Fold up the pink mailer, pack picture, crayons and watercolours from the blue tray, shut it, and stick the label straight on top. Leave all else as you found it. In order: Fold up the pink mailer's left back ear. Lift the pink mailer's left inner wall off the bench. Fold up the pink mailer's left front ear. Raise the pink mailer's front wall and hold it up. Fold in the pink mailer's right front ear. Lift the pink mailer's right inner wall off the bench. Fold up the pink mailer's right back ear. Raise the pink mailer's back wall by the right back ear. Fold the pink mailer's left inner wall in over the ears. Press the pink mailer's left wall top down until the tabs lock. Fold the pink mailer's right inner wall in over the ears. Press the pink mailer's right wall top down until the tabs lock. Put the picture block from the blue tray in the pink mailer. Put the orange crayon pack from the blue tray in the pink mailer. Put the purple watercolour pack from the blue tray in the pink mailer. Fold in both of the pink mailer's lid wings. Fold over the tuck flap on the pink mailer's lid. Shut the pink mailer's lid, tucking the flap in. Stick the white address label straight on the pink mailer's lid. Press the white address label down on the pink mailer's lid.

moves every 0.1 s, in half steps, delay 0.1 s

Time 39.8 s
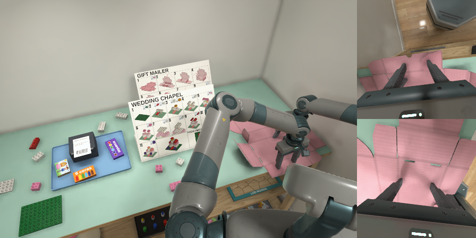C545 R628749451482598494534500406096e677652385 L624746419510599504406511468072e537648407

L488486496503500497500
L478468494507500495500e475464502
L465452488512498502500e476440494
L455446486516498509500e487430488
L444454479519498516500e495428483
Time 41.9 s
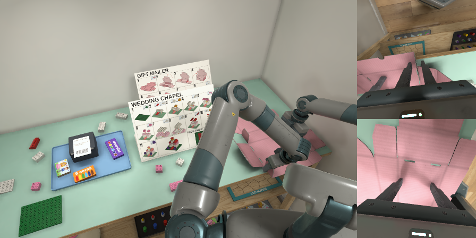C545 R628749451481598493534500406096e677652385 L601745413488594532406499467021e541632402

R519474510
L497498497
R493494499500502500500 L490500497500502500500
R479498496500504500500 L480500499499504498500
R460498490500508500500 L463500500499506498500
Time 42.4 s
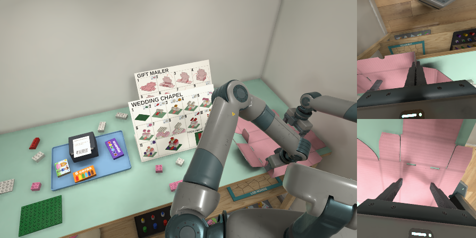C545 R630745452481598494533500406096e679651384 L601745413488594532405499467002e541632402

R445498486500510500500e477490512 L447498497500508500500
R432498482500512500500 L433498499500510500500
R427498480500514500500 L424498498500510500500
R430500481500516500500 L420498500500512500500e433486510
R433498484500514500500 L419500498501512502500e435488509
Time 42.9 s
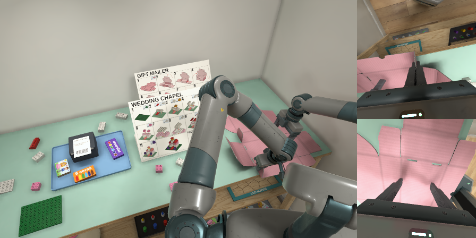C545 R618745450480598495525500403096e675648386 L589745413492594533403500475002e531629404

R445498486500512500500 L424500498501510502500e438486506
R459498489500508500500 L433498499500508500500
L448498499500506500500
R490500496 L463498500500506500500
R497506499 L480500497
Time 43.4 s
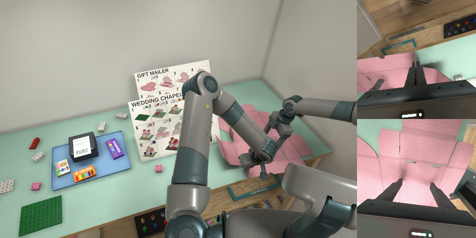C545 R608745447480598497518500402096e671646388 L575745413494594534402501482002e517626405

R499514498
R499518498
R499516498
R499514498 L502498499500498500500
R499514498 L506498500497496499500
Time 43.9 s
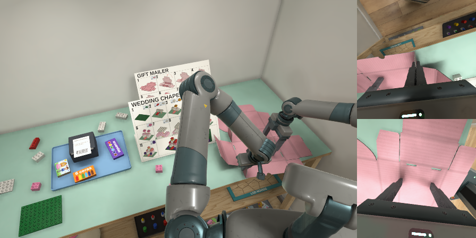C545 R608748447480598496518500402096e670648388 L573745413494594534401500483002e515626405

R499514498e491510506 L506496500488496498500
R499520498 L505492502476498494500
L501490508460498492500
L501486513448498489500
L500484515438498486500
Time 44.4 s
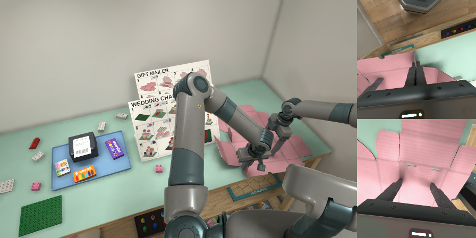C545 R608749447480598496519500402096e670649388 L574744413495598517402499482002e510628406

L499484518433498484500
L499486518431498483500
L499486520431498485500
L499488520432498486500
L501490519434496486500
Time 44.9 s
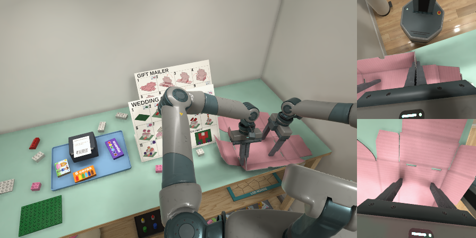C545 R608749448480598496518500402096e670649388 L573742417505594467401499483002e495646411

R499520496 L500492517439496488500
L502494514448496489500e542578507
L501494508467498492500e536548505
Le523526499
hold
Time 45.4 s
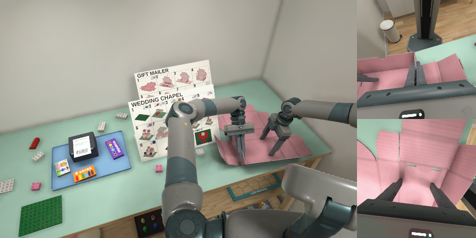C545 R608749448480598497518500402096e670648388 L572741420512575435402500482002e501664413

hold
hold
hold
L500500500500500500500
hold
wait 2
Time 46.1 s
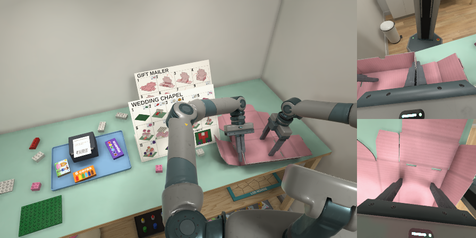C545 R608749448480598496518500402096e670649388 L572742420512575435402500482002e501665413

L500500500500500500500
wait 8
L500500500500500500540
L500500500500500500540
L500500500500500500540
L499498498500500500540
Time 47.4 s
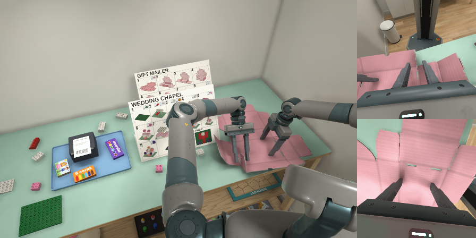C545 R608749448480598496518500402096e670649388 L572742420512575435402500483043e501665413

L499498498500500500540
L499498498500500500522
hold
hold
L500490500501506497500
L501468502510526494500
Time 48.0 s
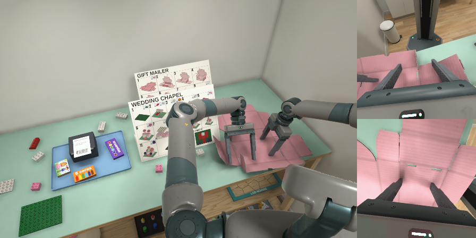C545 R608749448480598496518500402096e670649388 L572741420512575435402500483104e501665413

L503448503522548489500
L503444503533568485500e529434497
L505450502538578482500
L509458501539582480500
L518464497539584480500
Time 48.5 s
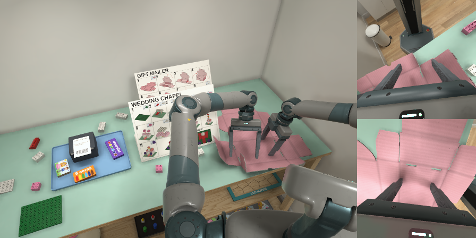C545 R608749448480598496518500402096e670649388 L573733421498585447402509518104e505655412

L527474493540584482500e519448493
L535488490540582482500e519454493
L537498490540582482500e512462493
L536510488539582480500e502474495
L532518489539582480500e494482496
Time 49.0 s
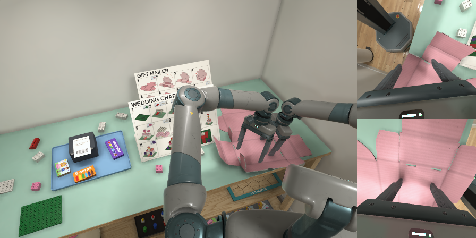C545 R608749448480598496518500402096e669649388 L579728419487597480433506574104e507644411

L532530487536576481500
L533550485529564486500
L537566485520546490500
L545574493
L547568505500510496500
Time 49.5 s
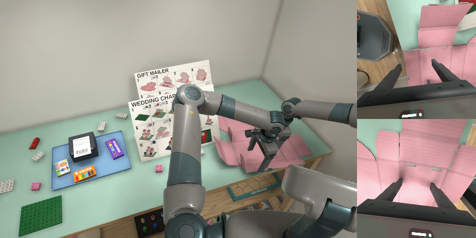C545 R608749448480598497518500402096e670649388 L586736416496599510479490597104e508644411

L540552514
L523534521
L510514524
L501498523502500499500e500500500
L497482520506500500500e501482497
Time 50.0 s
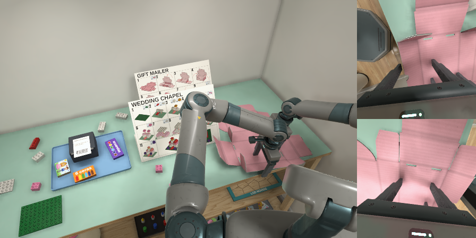C545 R608749448480598496518500402096e670649388 L593747419498599510484490598104e514652412

L496470517509500501500
L496462517512500502500
L494458522512500502500
L494460528509500501500
L493466535
